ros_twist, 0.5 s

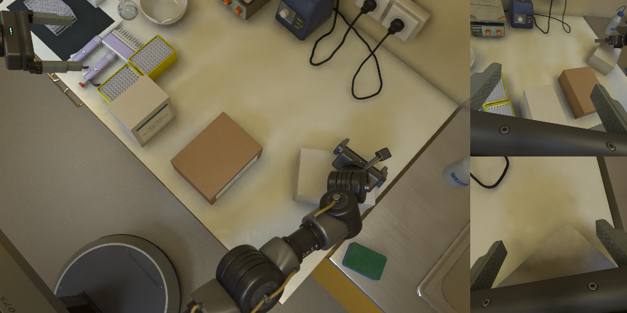R 881 -326 88, 72 6 -70, 8 -100 0, 110. L 515 268 366, 78 -43 -45, -45 -89 8, 110. Camera 421 -295 1060, 22 21 -95, 70 -71 1

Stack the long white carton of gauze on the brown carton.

right_twist: {linear: {x: -0.048, y: 0.007, z: -0.017}, angular: {x: 0.00, y: 0.01, z: 0.01}}
right_gripper: {position: 0.110}
left_twist: {linear: {x: 0.000, y: 0.000, z: 0.000}, angular: {x: 0.00, y: 0.00, z: 0.00}}
left_gripper: {position: 0.110}
